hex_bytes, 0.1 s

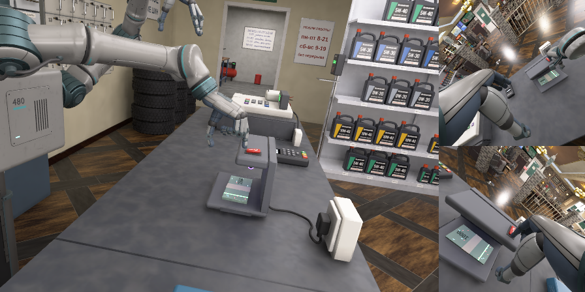R 56 232 725, 11 99 -2, 98 -11 -14, 46, tips 15 -1 122, 16 83 123, 6 36 87, -9 31 79, -18 32 70. L -121 -26 967, 0 100 0, -99 0 11, 93, tips 15 10 122, 21 -103 119, 4 -105 123, -13 -106 119, -28 -102 98. Camera 410, 4 32 95, 99 -12 0

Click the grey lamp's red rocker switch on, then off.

7FD84F80E8008008007B58008008007F18897F2800800800800800800800800800800800800800800800000800800800800800800800800800800800800800800800
